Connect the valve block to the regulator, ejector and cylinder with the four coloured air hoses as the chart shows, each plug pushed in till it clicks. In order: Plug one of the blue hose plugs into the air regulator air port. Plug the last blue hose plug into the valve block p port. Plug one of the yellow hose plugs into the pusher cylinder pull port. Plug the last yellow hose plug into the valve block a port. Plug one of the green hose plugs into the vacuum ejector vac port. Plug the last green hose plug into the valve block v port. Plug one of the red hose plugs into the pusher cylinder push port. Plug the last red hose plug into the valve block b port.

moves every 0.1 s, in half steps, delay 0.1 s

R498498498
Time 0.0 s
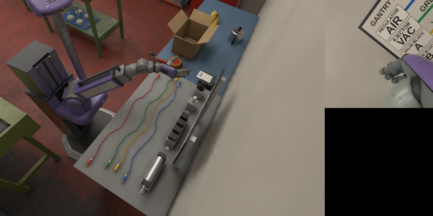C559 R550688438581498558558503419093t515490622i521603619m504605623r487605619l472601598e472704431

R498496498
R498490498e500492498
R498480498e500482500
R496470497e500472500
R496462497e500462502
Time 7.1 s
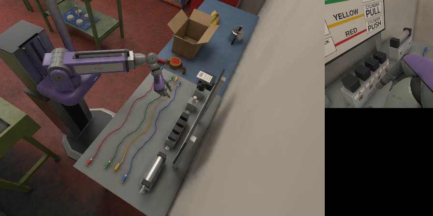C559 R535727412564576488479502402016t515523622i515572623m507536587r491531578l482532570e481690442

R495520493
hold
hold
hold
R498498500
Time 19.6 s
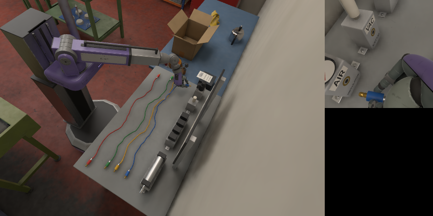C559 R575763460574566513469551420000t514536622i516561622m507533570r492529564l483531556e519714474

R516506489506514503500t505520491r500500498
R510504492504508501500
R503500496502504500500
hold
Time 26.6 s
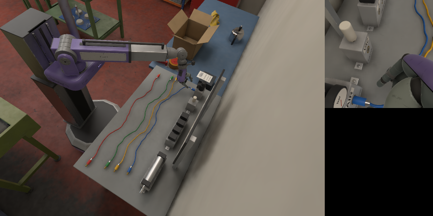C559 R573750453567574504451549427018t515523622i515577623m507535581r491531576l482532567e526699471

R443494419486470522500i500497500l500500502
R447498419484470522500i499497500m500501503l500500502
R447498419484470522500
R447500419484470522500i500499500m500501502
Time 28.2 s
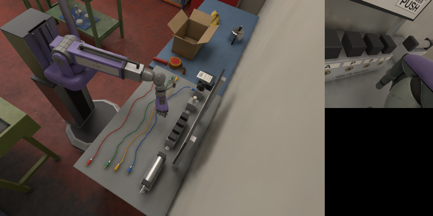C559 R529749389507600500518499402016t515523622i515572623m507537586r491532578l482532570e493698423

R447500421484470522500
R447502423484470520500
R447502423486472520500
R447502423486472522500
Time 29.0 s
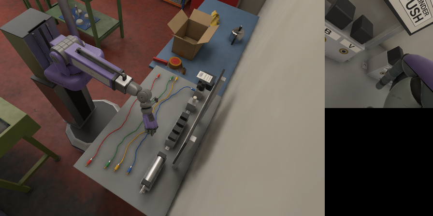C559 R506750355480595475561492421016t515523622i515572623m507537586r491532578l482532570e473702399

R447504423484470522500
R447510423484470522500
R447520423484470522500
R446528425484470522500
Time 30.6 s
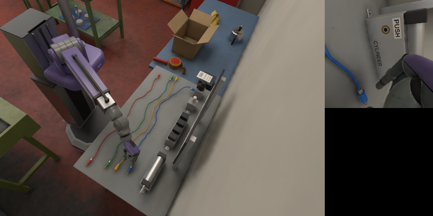C559 R481764319471576442591503459016t515523622i515572623m507537586r491532578l482532570e453716375

R502526466502498500500t501510498i501488499m500499498r500499497l501500498
R503534460502498500500t500501500i500499500m500500501r500500499l500501500
R502538466t500499500
R500534478500498500500r500500501
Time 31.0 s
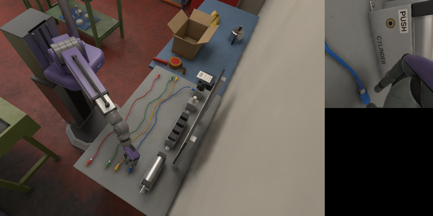C559 R482769313472577442592504461006t515529621i516564622m507536585r491531577l482532569e454720369

R498526489
R497516495i500501500l501500501
R498508500
hold
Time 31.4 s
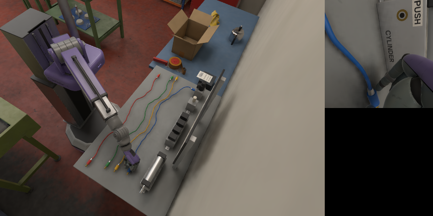C559 R482774309472577442592504462012t515526622i515569623m507537587r491532579l481533570e454725365

hold
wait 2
Rt500501500i500496499
Rt500505500i500493499
Ri500495499
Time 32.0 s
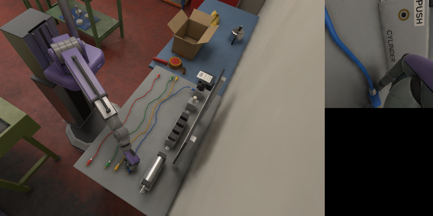C559 R482775309473577442592504462009t515527622i515566622m507537587r491532579l482532571e454726365

Ri500499500
Rt500504500
hold
Rt500504500
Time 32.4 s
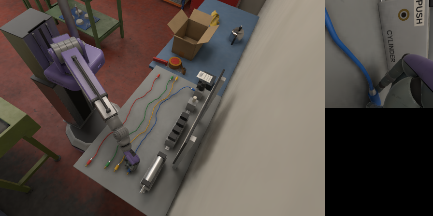C559 R482775309473577442592504462004t515531622i515565622m507537587r491532579l482532571e454726365

Rt500504500i500499500
Rt500504500
Rt500504500
Rt500499500i500501500
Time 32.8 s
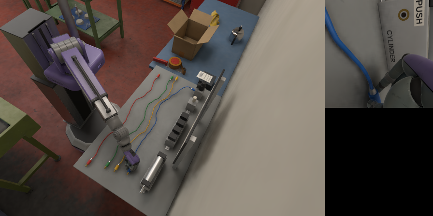C559 R482775309473577442592504462001t515535622i515565623m507537587r491532579l482532571e454726366

Rt501508497i501491498m500499498r500499498l500500499
Rt502517492i503481495m500498496r500499496l501499496
Rt503524489i504475492m500498496
R499492504500498500500m500498496r500499496l502499496
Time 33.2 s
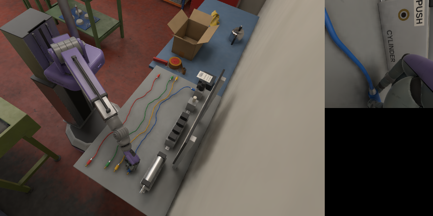C559 R482775309473577442592504462000t515537621i516562622m507535584r491531576l482532567e454726365

R496462522500492500500m500498496r500499496l502500496
R496428544500484498500m500498496r500499496l502500496
R498414567500474498500m500499496r500499496l501499496
R504422580500466498500m500499496r500499496l500499496
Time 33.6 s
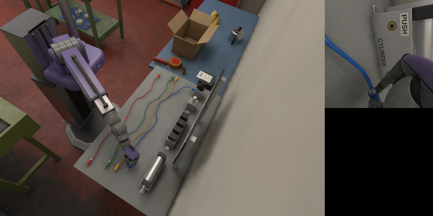C559 R482763317479577439596504472000t515537621i516562622m507533579r492530572l484531562e450716372

R520440579500462498500m500499496r500499496l500499496
R540456574500460498500m500499496r500499496
R559474569500460500500m500499496r500499496l500500498
R567488569502458500500m500499496r500500496
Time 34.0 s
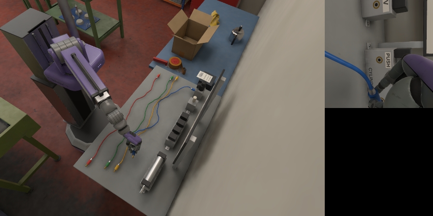C559 R490754333497577436600503499000t515537621i516562622m507532575r492528568l483530558e448708381

R569498569502458498500
R568500575503458496500m500500497r500500497l501501499
R565500579501458496500
R563500582500458498500
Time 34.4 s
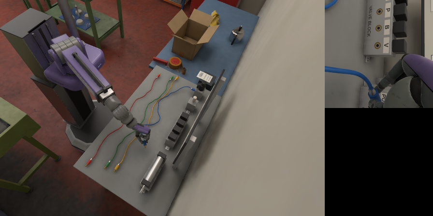C559 R504753348516577438596502527000t514537621i516562622m507532571r492528565l484531556e453708386

R558500586502458498500
R553500589502458498500t505522489m500501499r500501498l500500501
R551498592502458498500
R546500596502458498500
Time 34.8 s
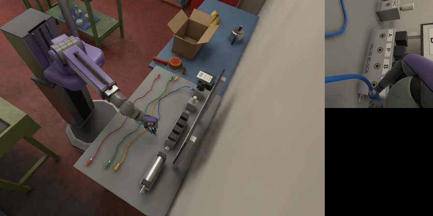C559 R515753363531577444587502550000t514537621i516562622m507532570r492529565l483531556e457708391

R542500597502458498500
R538500594502458498500
R544500585502458498500
R549500568502460498500
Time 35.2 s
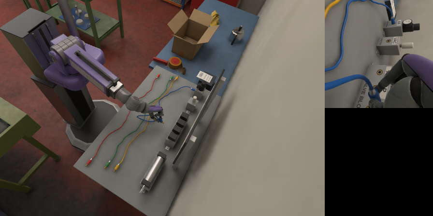C559 R524753383546577455569501573000t515537621i516562622m507533570r492529565l483531556e463708397

R553500534502466498500
R552500505502474498500
R543500489502484498500
R529498485500490498500
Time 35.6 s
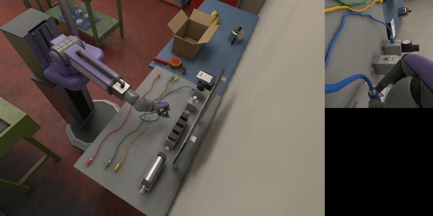C559 R536753389555576467551500586000t515537621i516562622m507533570r492529565l483531556e476709394

R514498490
hold
hold
hold
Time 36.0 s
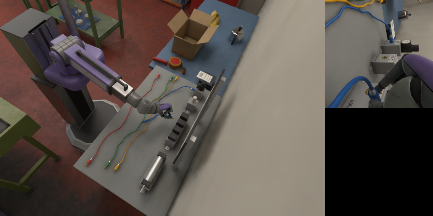C559 R538753388556576468549500587000t515537621i516562622m507533570r492529565l483531556e478709392

hold
hold
hold
hold
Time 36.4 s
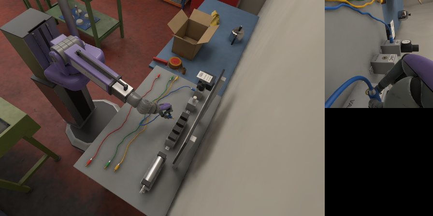C559 R538753388557576468549500587000t515537621i516562622m507533570r492529565l483531556e478709392

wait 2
R501514494498504498500
R502532488497510493500
R503542484497514493500t506522490
R502540486497514493500
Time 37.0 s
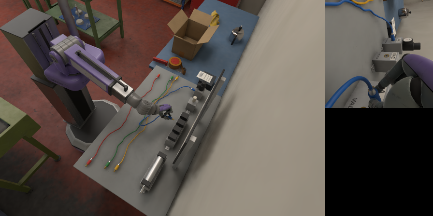C559 R538758386557574465553500585000t515537621i516562622m507533570r492529565l483531556e477714393

R502532488497512493500
R501522492497508495500
R503512492
R509504494
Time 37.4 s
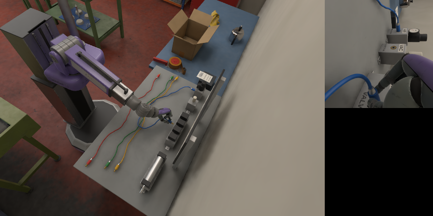C559 R539764384557572459559499581000t517536621i516562622m507533570r492529565l483531556e476720393

R510498492
R509496494
R507498493t502522490
R507498495
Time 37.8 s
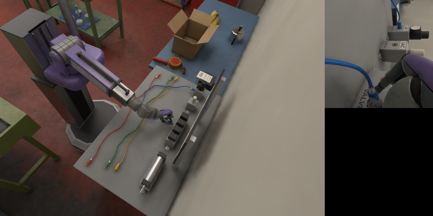C559 R541764382557572459559500581000t518536621i516562622m507533570r492529565l483531556e478720392

R505498495
hold
Rt499521490
hold
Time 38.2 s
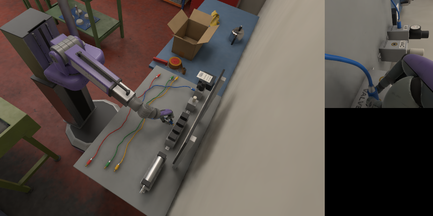C559 R542764382557572459558500581000t519537621i516562622m507533570r492529565l483531556e479720392

hold
Rt500531483i506466485
R503502494t501536478i508461480
Rt501538477i508459478
R503502492
R508500489498498498500i509459478
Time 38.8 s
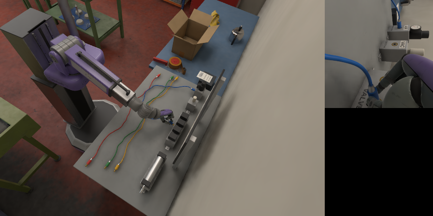C559 R542764382557572459558500581000t519538621i516561622m507533570r492529565l483531556e479720392

R513500486498496498500
R517500483500494500500
R520502477500492500500t501537475
R525504474500490500500
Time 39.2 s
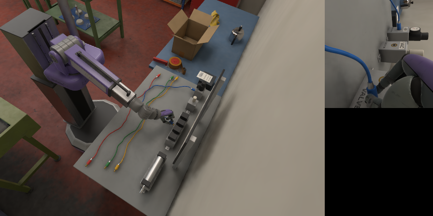C559 R543764382558572462555499583000t525541620i516562622m507533570r492529565l483531556e480720390

R525506474498490498500t496533479
R518504481500486500500t491529481
R504502489500484500500t494525485i506471480r500500498
R497498493500488500500
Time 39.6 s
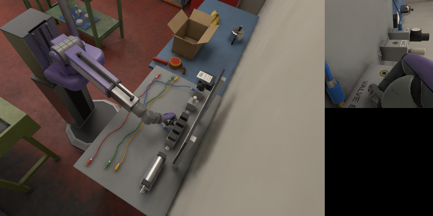C559 R547765378562572467548499588000t528554614i518547618m507533570r492529565l483531556e485721384

Rt494526484
Rt494526482i507470479
Rt494526482
Rt495526481
Ri506470479
Rt496525480i505470479
R498498500i505470480
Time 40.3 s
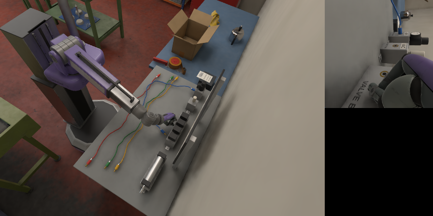C559 R547765378563571469544499590000t529556615i518547618m507533570r492529564l483531556e485721381

Rt499524481i504470480
R496498501t498518486i502476486m500500502r499500501l500500502
R493498503t494497499i497496498m500501507r499500503l501499505
Rt491475506i494517504m500501513r499502508l500501512
Rt491471507i493522504m500503511r500501507l500501508
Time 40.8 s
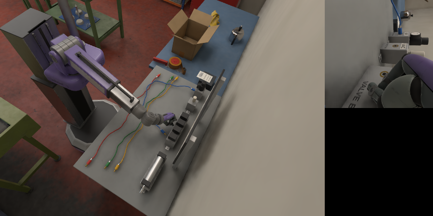C559 R546765378563571469544499590000t529553615i518548619m507533574r492529567l483530559e485721382

Ri493521503m499503509l499501506
Rt494487503i495511501m499503506r500501503
Ri497505500r500501503l500501502
Rt497499500l500501502
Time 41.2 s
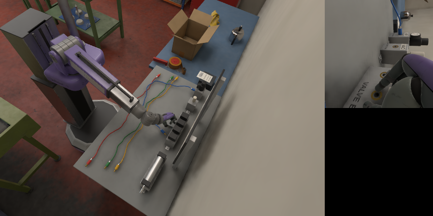C559 R546765378563571469544499590010t521527622i515568623m506536585r492530574l482531566e485721382

Rt496500500r500501503l500501504
Rt495501500i498501500
R495500505502502502500t496503499i499499500
R490500510503504507500t497510497i500490498m500498497r500499498l501500499
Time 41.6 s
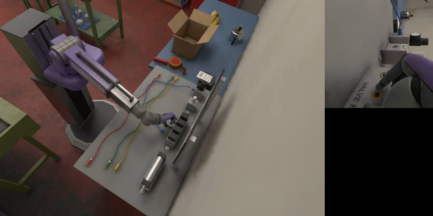C559 R546765378563571469545499590011t519527622i515570623m506537587r492532578l482532570e485721382

R485500516504504509500t498500500i499499500m500499500r499500500l501500500
R483498517504504509500i499501500l500500501
R483498517504504509500m500501501r500500501
R483500515504504509500
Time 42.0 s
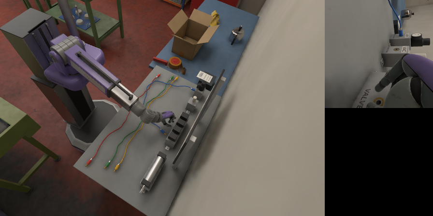C559 R543765381558576470547500588008t516529621i515568623m506536587r491532578l482532570e484719384

R488500510503504509500i500499500
R493498505501502504500i500499500
hold
hold
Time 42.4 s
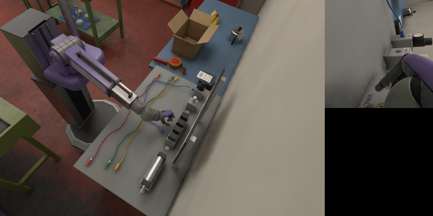C559 R541765383553579470549500587009t515527622i515567623m506537586r492531579l482532570e483718387

Ri500501500
Rt500496500i500504500
Ri500505500
hold
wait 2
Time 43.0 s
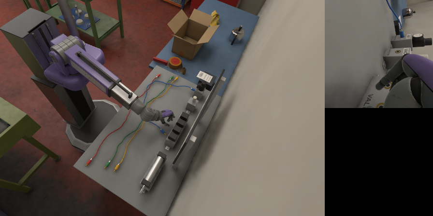C559 R541765383553579470549500587015t515524622i515572623m506537587r492531579l482532570e483718387

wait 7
R498494502
R495488503
R477486506500504500500
R452490508498508500500
